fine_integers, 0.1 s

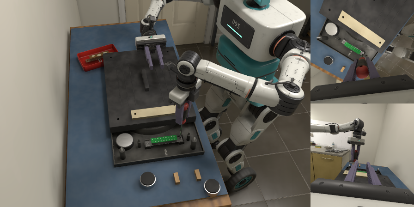R 489 -30 225, 27 96 -6, 96 -27 0, 32. L 498 211 164, 0 0 -100, -90 -43 -1, 32. Base. Camera 901 808 1020, -30 -61 -74, -90 43 1
48904,-3007,22545,-14560,-11026,-13726,3237,49779,21064,16386,-26551,16684,-6,3199,0,0,0

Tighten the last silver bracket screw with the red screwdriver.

48931,-3018,22570,-14563,-11027,-13725,3237,49604,21147,16186,-21336,22996,105,1842,0,-5,-1
